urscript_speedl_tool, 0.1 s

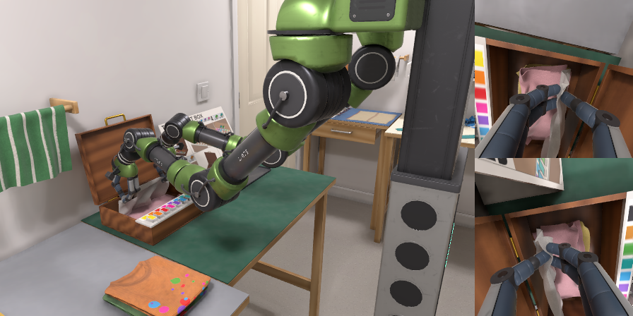R -282 544 1283, -7 100 4, 79 8 -61, 0, tips 0 -14 142, 12 -3 143, -12 -1 144. L -382 546 1123, -6 100 4, -88 -7 46, 0, tips 0 18 143, 12 2 145, -12 1 143. Base. Camera 640, -1 34 94, 100 2 0

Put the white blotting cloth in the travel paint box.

speedl(in_tool([0.005, 0.078, 0.054, -0.28, 0.04, -0.01]), a=5) # right
rq_move(255) # right
set_thumb([0.000, 0.000, 0.000]) # right
set_index([0.000, 0.000, 0.000]) # right
set_middle([0.000, 0.000, 0.000]) # right
speedl(in_tool([0.005, -0.072, 0.061, 0.30, 0.03, 0.00]), a=5) # left
rq_move(255) # left
set_thumb([0.000, 0.000, 0.000]) # left
set_index([0.000, 0.000, 0.000]) # left
set_middle([0.000, 0.000, 0.000]) # left
set_base([0.000, 0.000, 0.00])
